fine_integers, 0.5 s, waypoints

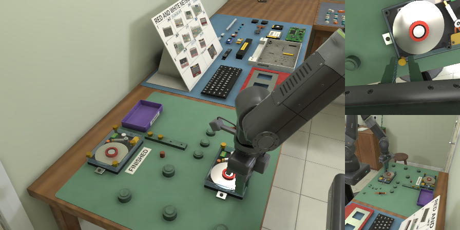R 383 63 44, 0 0 -100, -19 -98 0, 21. Base. Camera 320 574 616, 35 -73 -59, -91 -42 -2
38296,6311,4434,-31275,2966,24,2120,0,0,0

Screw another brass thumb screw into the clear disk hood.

38300,6379,4487,-31317,-2625,36,20,-19,13,-1
